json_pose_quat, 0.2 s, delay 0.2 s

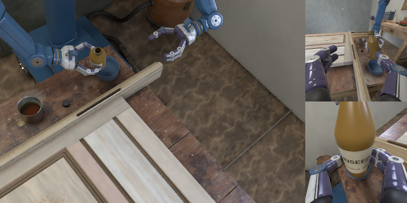R 471 -191 143, 40 87 -30, 80 -49 -35, 55, tips 0 -35 145, 12 36 146, -12 37 146. L 624 -13 259, -16 -97 -18, -98 17 -6, 90, tips 0 54 145, 12 -53 147, -12 -53 147. Camera 1160 -731 1315, -30 43 -85, 65 75 15
{"right": {"position": [0.471, -0.191, 0.143], "rotation": [0.406, -0.749, -0.298, -0.431], "gripper": 0.055, "thumb": [0.000, -0.035, 0.145], "index": [0.012, 0.036, 0.146], "middle": [-0.012, 0.037, 0.146]}, "left": {"position": [0.624, -0.013, 0.259], "rotation": [0.475, 0.479, -0.600, 0.429], "gripper": 0.090, "thumb": [0.000, 0.054, 0.145], "index": [0.012, -0.053, 0.147], "middle": [-0.012, -0.053, 0.147]}}

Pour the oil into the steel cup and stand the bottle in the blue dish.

{"right": {"position": [0.460, -0.137, 0.134], "rotation": [0.359, -0.643, -0.521, -0.432], "gripper": 0.040, "thumb": [0.000, 0.002, 0.130], "index": [0.012, 0.004, 0.137], "middle": [-0.012, 0.005, 0.138]}, "left": {"rotation": [0.475, 0.480, -0.600, 0.428]}}
